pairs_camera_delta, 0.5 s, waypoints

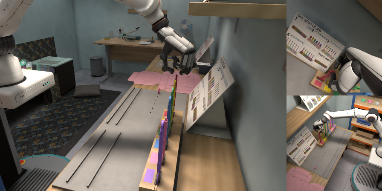R 135 -84 816, -6 89 44, 96 16 -21, 7, tips 24 46 155, 25 87 156, 9 62 105, -14 57 94, -30 55 85. Base. Camera 1315, 3 -91 -42

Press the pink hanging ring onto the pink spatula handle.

position x=-13 y=-34 z=+132 rotation rx=-0.7 ry=+0.5 rz=+1.1 grip=-1 thumb thumb_x=+0 thumb_y=+0 thumb_z=+0 index index_x=+0 index_y=-1 index_z=+1 middle middle_x=+0 middle_y=+0 middle_z=+0 ring ring_x=+0 ring_y=+0 ring_z=+0 little little_x=+0 little_y=+1 little_z=+0 | base forward=+0 left=+0 turn_left=+0.0
